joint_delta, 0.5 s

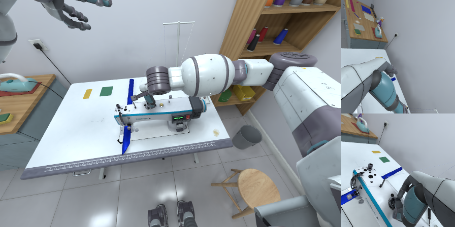R joints 96 37 -91 124 42 -76 75, 596 29 235, -1 1 -100, 95 31 0, 1, tips 25 42 133, 27 72 136, 9 54 87. L joints 95 49 -49 126 -131 98 -26, 710 156 605, 68 -59 -43, -43 -80 41, 119, tips 21 14 152, 30 -130 154, 6 -130 154. Torso joints 514. Base. Head -10 54. Camera 164 -13 716, 58 -10 -81, -18 -98 0

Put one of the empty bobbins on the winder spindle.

R497501499498498503499499t501504499i501496499m500500501 L500500500499500500500500t500500500 B500500500 E499500
